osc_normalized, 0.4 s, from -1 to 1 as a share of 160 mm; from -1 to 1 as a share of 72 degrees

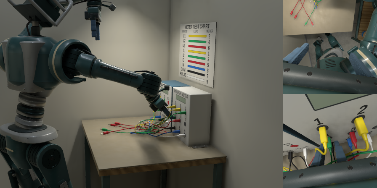R 549 -356 108, 55 -38 -75, -58 -81 -2, 25. L 256 -132 507, -8 -12 -99, -76 -63 14, 110. Base. Camera -770 -1243 520, 76 62 -19, 63 -77 1

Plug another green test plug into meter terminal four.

[-0.022, 0.015, 0.025, 0.000, 0.000, 0.000, 0.53, 0.000, 0.000, 0.000, 0.000, 0.000, 0.000, -1.00, 0.000, 0.000, 0.000]
